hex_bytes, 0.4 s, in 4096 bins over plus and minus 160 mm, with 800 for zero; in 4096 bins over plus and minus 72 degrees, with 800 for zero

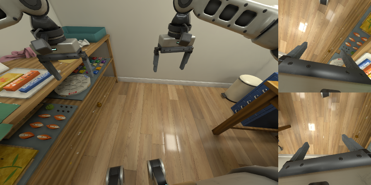R 127 211 353, 0 100 0, -99 0 -15, 110. L -248 211 297, 0 100 0, -99 0 -14, 110. Base. Head -8 46. Camera 1143, 0 72 69, 100 0 0

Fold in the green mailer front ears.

7FF80980080080080000080380A7FB7FF7FF7F20008E580A889800800
